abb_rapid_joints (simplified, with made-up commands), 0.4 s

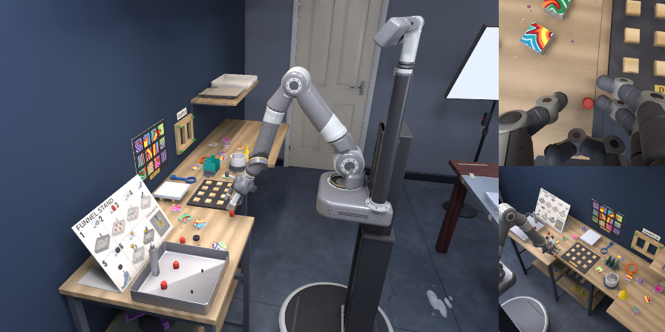R joints -4 32 -7 132 -25 -15 118, 575 -7 80, 47 4 -88, 8 -100 0, 40, tips 0 -33 176, 30 29 178, 0 31 178, -30 -25 119. Torso joints 814. Base. Camera 150 1334 951, 22 -88 -43, -97 -25 1
MoveAbsJ [-4.4,31.7,-7.4,132.0,-25.4,-15.2,118.4], v10, fine, tool0;
g_MoveTo 40.3;
Set_thumb [0.0,-32.8,175.5];
Set_index [30.3,28.6,178.0];
Set_middle [0.0,30.7,177.8];
Set_ring [-30.3,-25.3,118.8];
Set_torso [814.2];
Set_base [0.0,0.0,0.0];

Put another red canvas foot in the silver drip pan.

MoveAbsJ [-1.3,33.0,-7.2,132.2,-27.8,-17.5,118.8], v60, fine, tool0;
g_MoveTo 40.0;
Set_thumb [0.0,-32.7,175.6];
Set_index [30.3,28.9,178.6];
Set_middle [0.0,31.1,177.9];
Set_ring [-30.3,-25.3,119.6];
